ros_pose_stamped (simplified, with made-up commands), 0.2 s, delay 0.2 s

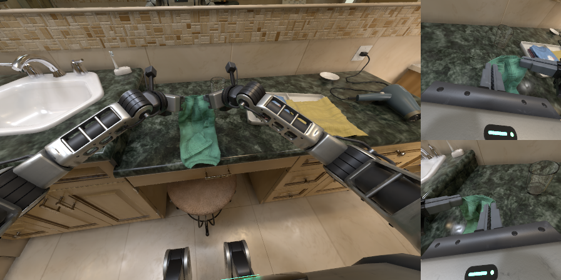R 615 -49 126, 74 50 -44, 54 -84 -5, 4. L 613 54 127, 78 -44 -43, -47 -88 6, 3. Base. Head -6 48. Camera 118 -8 432, 67 -7 -74, -10 -99 0
right_pose: {position: {x: 0.6155, y: -0.0488, z: 0.1263}, orientation: {x: -0.817, y: -0.226, z: -0.503, w: 0.170}}
right_gripper: {position: 0.0038}
left_pose: {position: {x: 0.6131, y: 0.0539, z: 0.1269}, orientation: {x: 0.825, y: -0.190, z: 0.511, w: 0.151}}
left_gripper: {position: 0.0026}
base: {forward: 0.0000, left: 0.0000, turn_left: 0.000}
head: {pan: -0.104, tilt: 0.836}

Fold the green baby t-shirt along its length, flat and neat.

right_pose: {position: {x: 0.5783, y: -0.0516, z: 0.1415}, orientation: {x: -0.796, y: -0.220, z: -0.535, w: 0.178}}
right_gripper: {position: 0.0057}
left_pose: {position: {x: 0.5759, y: 0.0520, z: 0.1419}, orientation: {x: 0.804, y: -0.185, z: 0.544, w: 0.157}}
left_gripper: {position: 0.0058}
base: {forward: 0.0000, left: -0.0001, turn_left: 0.000}
